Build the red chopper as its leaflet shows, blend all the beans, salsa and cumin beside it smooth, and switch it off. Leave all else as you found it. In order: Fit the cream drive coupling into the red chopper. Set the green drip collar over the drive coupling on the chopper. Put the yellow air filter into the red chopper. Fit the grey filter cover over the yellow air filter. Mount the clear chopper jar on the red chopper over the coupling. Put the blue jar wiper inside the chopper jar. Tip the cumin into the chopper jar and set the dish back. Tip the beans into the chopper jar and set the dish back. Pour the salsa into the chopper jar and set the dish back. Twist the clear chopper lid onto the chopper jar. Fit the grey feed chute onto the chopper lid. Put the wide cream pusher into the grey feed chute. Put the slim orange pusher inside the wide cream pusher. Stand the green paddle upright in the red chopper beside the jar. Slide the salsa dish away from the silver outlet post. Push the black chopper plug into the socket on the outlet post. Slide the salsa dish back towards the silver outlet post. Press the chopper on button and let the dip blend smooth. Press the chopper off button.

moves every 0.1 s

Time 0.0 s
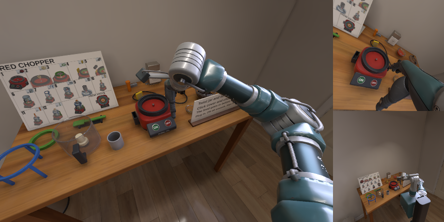C542 R506578345500600499485501599096t515488623i521606624m504606625r487607622l472604602e583563308

R499499499
hold
R498500498500500501500
R497500496499500503500e503500498
R495500494497501505500e506497497
R494500492496502508500e509495495
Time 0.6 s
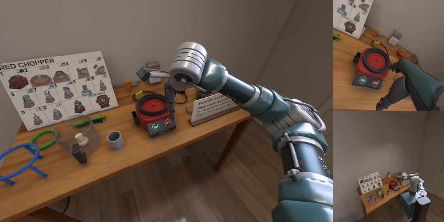C542 R505578344496600497486502599096t515488623i521606624m504606625r487607622l472604602e584563308

R492500490495502510500e510494494
R491501487493503512500e512496493
R489500484491504514500e513493492
R488498482488505517500e515492490
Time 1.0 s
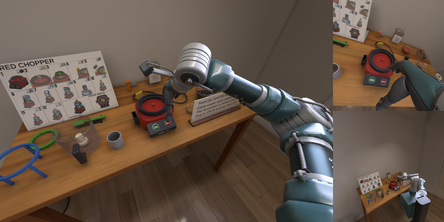C542 R501578339480597489489509599096t515488623i521606624m504606625r487607622l472604602e588560306

R487496479486506519500e518492488
R487494476484508521500e517492487
R486491474481510523500e519491486
R486486473477512525500e520491484
